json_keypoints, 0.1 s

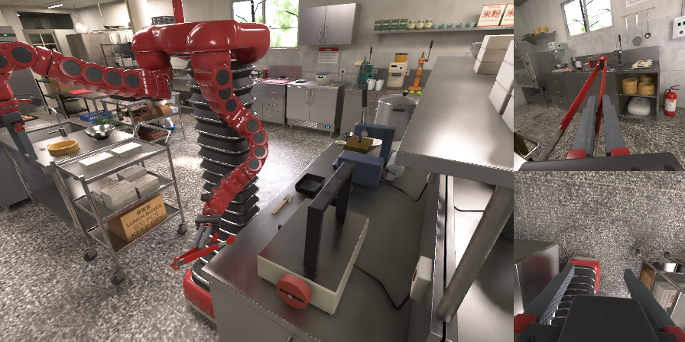R 655 -168 437, 0 0 -100, 0 -100 0, 80. L 494 392 185, 89 46 -1, 46 -88 -5, 10. Camera 856 873 747, -73 -50 -47, -56 83 -3
{"right": {"points": [655.0, -168.0, 557.1, 654.8, -118.2, 437.1, 654.8, -218.2, 437.2]}, "left": {"points": [387.4, 336.3, 186.4, 500.6, 379.0, 184.6, 486.8, 405.2, 185.9]}}

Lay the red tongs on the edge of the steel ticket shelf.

{"right": {"points": [654.7, -168.4, 557.2, 654.6, -118.5, 437.1, 654.6, -218.5, 437.2]}, "left": {"points": [439.7, 340.2, 225.9, 546.9, 394.6, 232.6, 536.2, 411.8, 233.3]}}
